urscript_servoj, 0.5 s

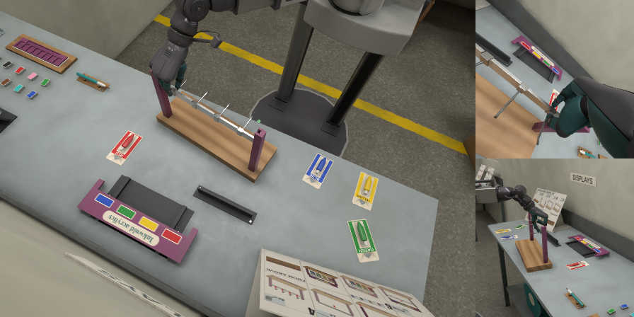R joints 31 93 93 10 -60 -30, 639 -311 199, -7 -10 -99, 99 -10 -6, 0, tips 15 35 120, 16 68 122, 7 32 70, -8 28 65, -17 31 56. Torso joints 699. Base. Camera 1036 84 820, -42 -19 -89, -49 87 5
servoj([0.5394, 1.6167, 0.093, 0.1826, -1.0486, -0.5191])
rq_move(255)
set_thumb([0.015, 0.035, 0.120])
set_index([0.016, 0.068, 0.122])
set_middle([0.007, 0.032, 0.070])
set_ring([-0.008, 0.028, 0.065])
set_little([-0.017, 0.031, 0.056])
set_torso([0.699])
set_base([0.000, 0.000, 0.0000])

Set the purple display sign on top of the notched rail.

servoj([0.5344, 1.6627, 0.102, 0.1877, -1.0974, -0.5124])
rq_move(221)
set_thumb([0.015, 0.026, 0.122])
set_index([0.015, 0.071, 0.123])
set_middle([0.006, 0.035, 0.084])
set_ring([-0.009, 0.030, 0.073])
set_little([-0.017, 0.031, 0.065])
